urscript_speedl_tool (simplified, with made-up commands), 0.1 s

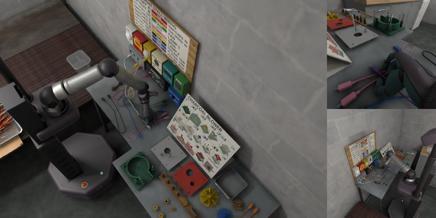R -43 1634 844, 49 83 -26, -40 -5 -92, 17, tips 17 23 107, 18 67 108, 6 44 69, -10 42 60, -22 40 55. Base. Camera 1634, 1 87 50, 100 -1 0

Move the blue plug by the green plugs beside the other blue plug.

speedl(in_tool([0.037, -0.032, -0.059, 0.26, 0.00, -0.25]), a=5)
rq_move(216)
set_thumb([0.000, 0.000, 0.000])
set_index([0.000, 0.000, 0.000])
set_middle([0.000, -0.006, 0.016])
set_ring([0.000, 0.000, 0.000])
set_little([0.005, -0.021, 0.020])
set_base([0.000, 0.000, 0.00])
